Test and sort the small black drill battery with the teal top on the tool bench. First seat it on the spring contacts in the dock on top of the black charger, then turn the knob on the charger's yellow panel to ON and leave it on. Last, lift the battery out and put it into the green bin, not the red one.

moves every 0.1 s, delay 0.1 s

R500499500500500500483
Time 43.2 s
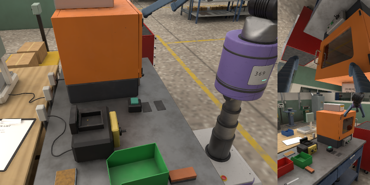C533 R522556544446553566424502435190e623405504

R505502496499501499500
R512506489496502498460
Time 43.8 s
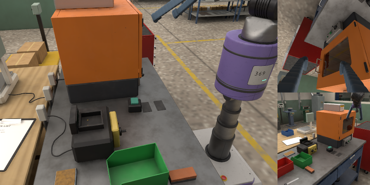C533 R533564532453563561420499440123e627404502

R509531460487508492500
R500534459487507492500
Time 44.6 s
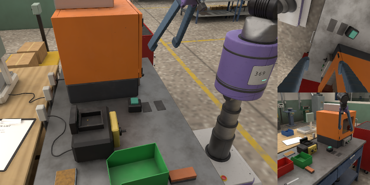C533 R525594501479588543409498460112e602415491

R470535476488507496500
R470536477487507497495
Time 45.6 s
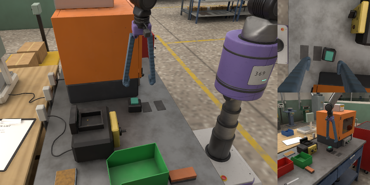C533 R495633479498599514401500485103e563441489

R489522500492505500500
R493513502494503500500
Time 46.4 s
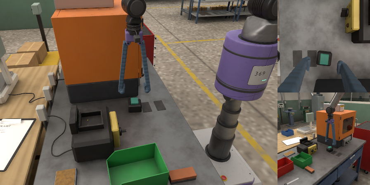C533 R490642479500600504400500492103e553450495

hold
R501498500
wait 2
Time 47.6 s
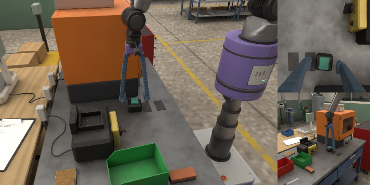C533 R491657477500600504400501492096e547459492

R500509499500500501460
R500504500500500501460
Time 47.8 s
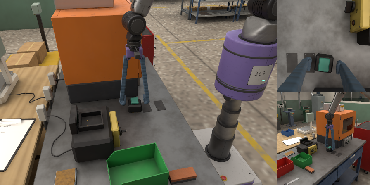C533 R491660477500600504400500491094e545462490

R500501500500500500460
R500500500500500500460
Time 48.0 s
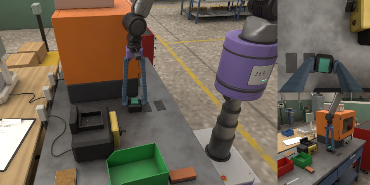C533 R491660477500600504400500491071e545462490

R500500500500500500490
R500500500500500500490
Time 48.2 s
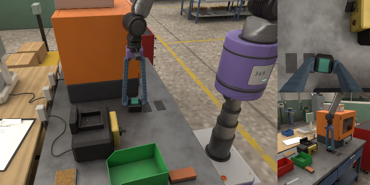C533 R491660477499600504400500491071e545462490

R500500500500500500490
hold
hold
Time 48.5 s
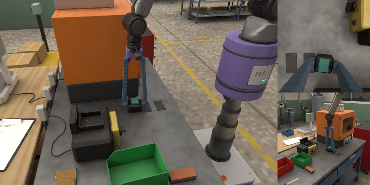C533 R491660477499600504400500491071e545462490

R500488500500507500500
R498474498500514500500
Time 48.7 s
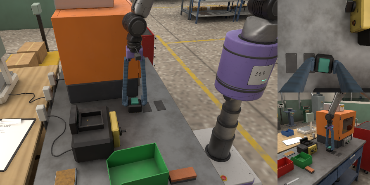C533 R491660477500600504400500492071e545462490

R493459491500519500500
R487451482500523500500
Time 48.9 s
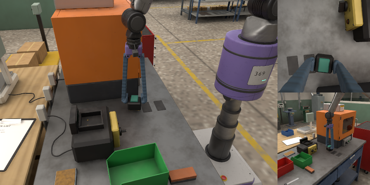C533 R490654476500600504400500505071e547459490

R482451474500524499500
R480453469500524500500
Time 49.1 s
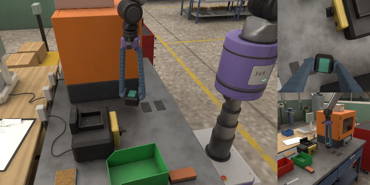C533 R487644472502600505403501522071e550455490

R478458467500527501500
R476462465500530501500
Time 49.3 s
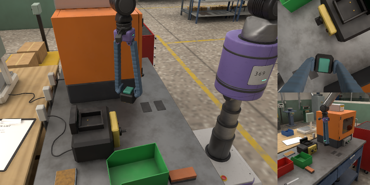C533 R482635465503600505408501540071e552454488

R474468461500530500500
R472474459500528501500
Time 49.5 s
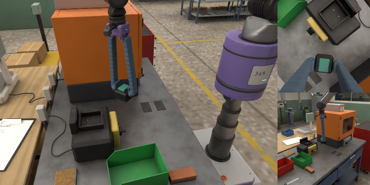C533 R477627457505600505420501560071e552454485

R471480456499527502500
R471485455499526502500
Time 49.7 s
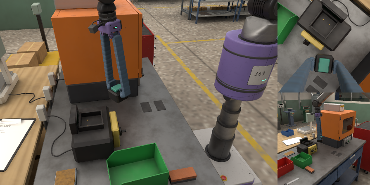C533 R470622445506600505438500578071e549462479

R470490454498525502500
R471494455498522503500
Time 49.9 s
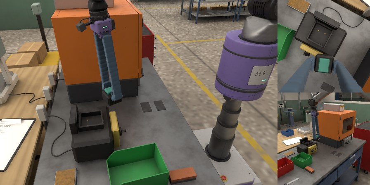C533 R465620438507600504450500587071e547466476

R475495461498519503500
R480497468498516503500
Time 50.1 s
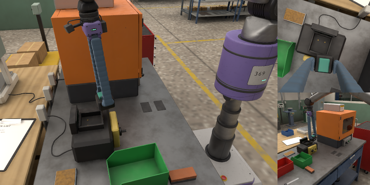C533 R459620429506600503464500593071e544474472

R485499478499511502500
R491498487499507501500
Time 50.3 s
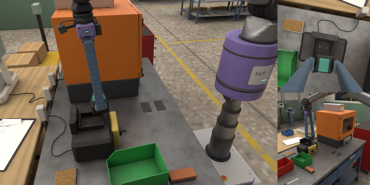C533 R455620422505600502475500597071e542480468

R496497494
R498497499499501501500
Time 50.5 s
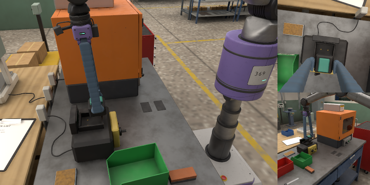C533 R453620420505600501479500598071e541484467

hold
hold
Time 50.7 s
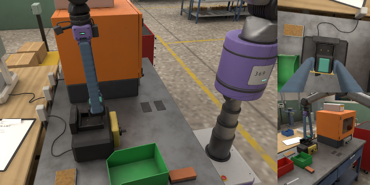C533 R453620420504600501479500598071e541484467

hold
hold
R500496501
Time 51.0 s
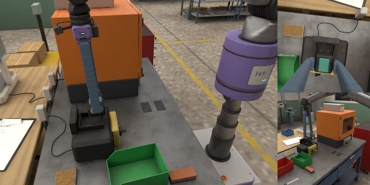C533 R453620420504600501479500598071e541484467

hold
hold
R500497501
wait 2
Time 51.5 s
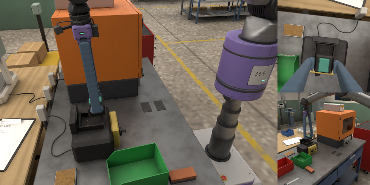C533 R453620420504600501479500598071e541484467

R492500499
R484504496
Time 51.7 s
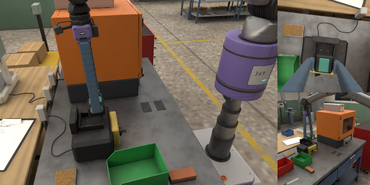C533 R452620420504600501479500598071e540486467

R482510495
R486513496
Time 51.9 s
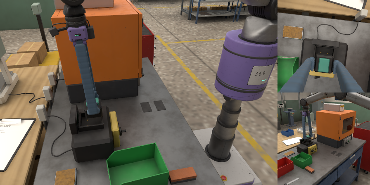C533 R449622419505600501479500598071e539490466

R492514498
R497515500
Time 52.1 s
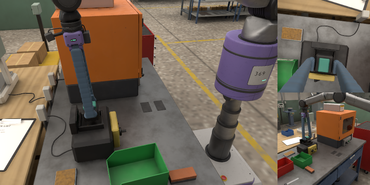C533 R446627418505600501479500598071e536499465

R500514501
R501510501
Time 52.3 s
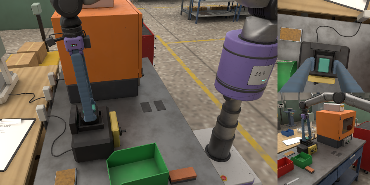C533 R446630418504600501479500598071e536500465

R500507500
R500504500
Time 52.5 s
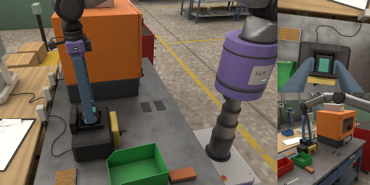C533 R446633418504600501479500598071e535500465

hold
hold
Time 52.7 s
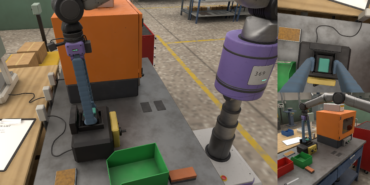C533 R446633418504600501479500598071e535501465

R500501501500500500521
hold
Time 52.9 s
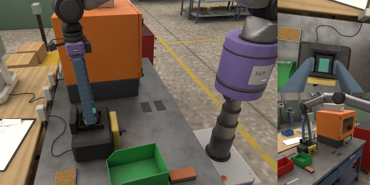C533 R446633418504600501479500598076e535501464

R500499500
R500495500
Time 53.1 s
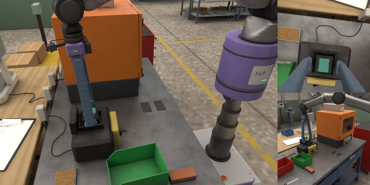C533 R446634418504600501479500598092e535502464

R500485501
R500475500500499501500
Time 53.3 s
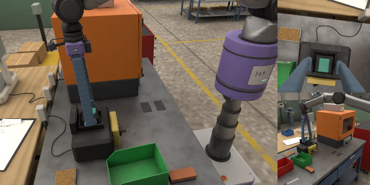C533 R446631418504600501479500598092e535500465

R500469494499498505500
R501468488499497509497
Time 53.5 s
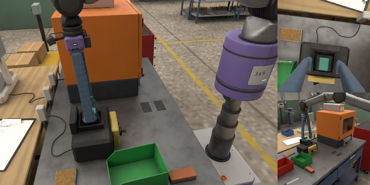C533 R445627418502600501478500598092e536498465

R505471481498497511491
R511483466495498511500
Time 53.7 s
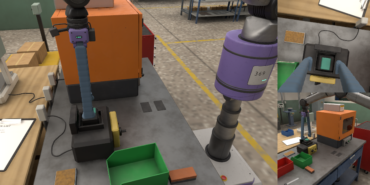C533 R446619413493600499476499597083e544481464

R515495453491498510494
R515505446488498508500
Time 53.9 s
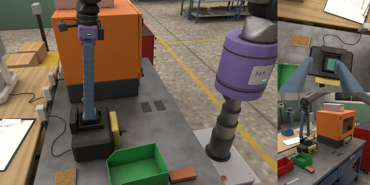C533 R449618406487599495475502597078e548476463

R513512446485498507493
R513518448483498508500
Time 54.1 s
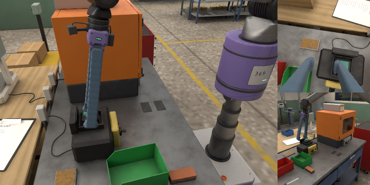C533 R452621391480597483472511596070e554468461

R513521456484499510493
R515519471488499512500
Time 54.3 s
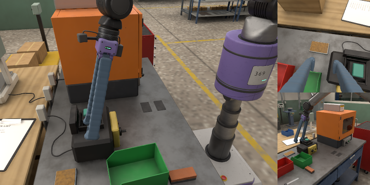C533 R455624383475593475471518594065e556466460

R518518485492500514495
R522515500496500516500
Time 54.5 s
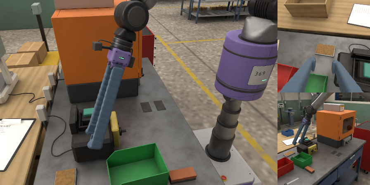C533 R458629378466588468469522592059e559463459

R527510510500500516495
R530508518504500516500
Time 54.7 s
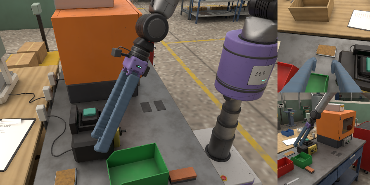C533 R465632379453582467466518592053e566459455

R532508526507500516500
R530509532511501515497
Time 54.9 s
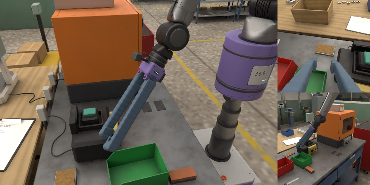C533 R472634384443577470464510593053e571457451

R526510534514502514500
R520512534516503512497
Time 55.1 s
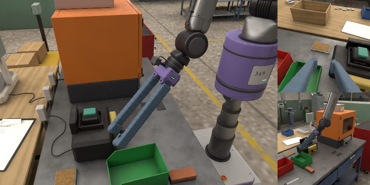C533 R477635389437574475463501593050e573457448

R516513532517504511500
R513514529517504510500
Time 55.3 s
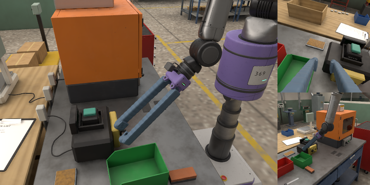C533 R481638396431570484465487593047e577460441

R510515525518504510500
R508516522518504509495
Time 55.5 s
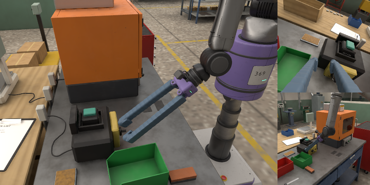C533 R484641403425566493469474591047e580464434

R507517519518504509500
R507517518518504509500
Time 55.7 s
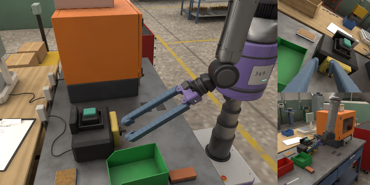C533 R485644407421561504473460588042e583471427

R508517517518503508500
R509516516516503507497
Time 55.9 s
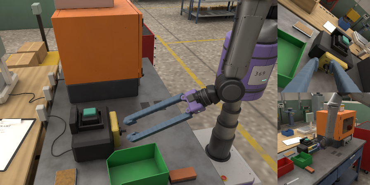C533 R487648411418555513478447582042e586481419

R510514514514503506500
R508510510511503504500
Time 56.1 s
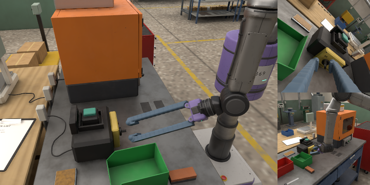C533 R490652415415548523483435574039e589494410

R506506508507502502500
R503502505504501501500
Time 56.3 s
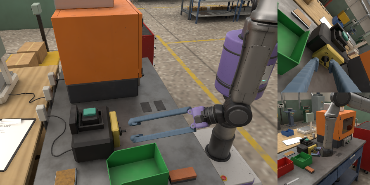C533 R491653416415546526485431571039e590497408

hold
R500499500
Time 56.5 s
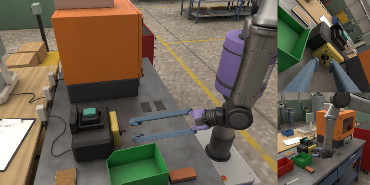C533 R492654417415544528486429569039e591500407

hold
hold
R491503504500500500496
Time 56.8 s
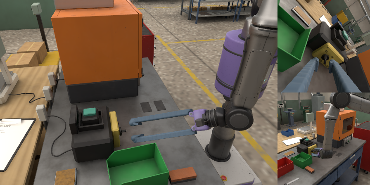C533 R492654417415544528486429569039e591500407

R483507508500500500494
R480509509
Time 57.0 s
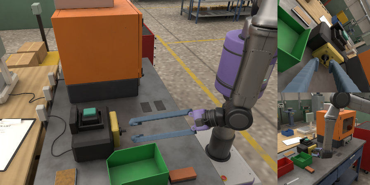C533 R489655418415544528486429569033e588502408

R484507508
R488504505500499501500
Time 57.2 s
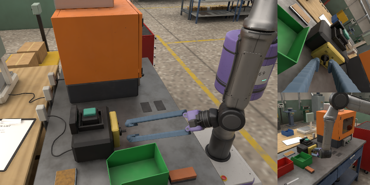C533 R485657420415544528486429569033e585504409

R492503503
R496500502
